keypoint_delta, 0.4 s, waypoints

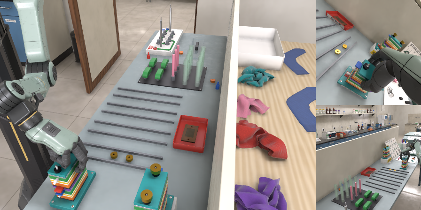R -277 611 537, -1 100 -5, 97 -1 -25, 50, tips 19 20 149, 31 89 150, 8 90 150, -14 52 67. Base. Camera 731, -1 59 81, 100 1 0

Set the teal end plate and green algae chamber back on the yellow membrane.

R500501500496499501505499498t500499500i500501500m500501500r500500500
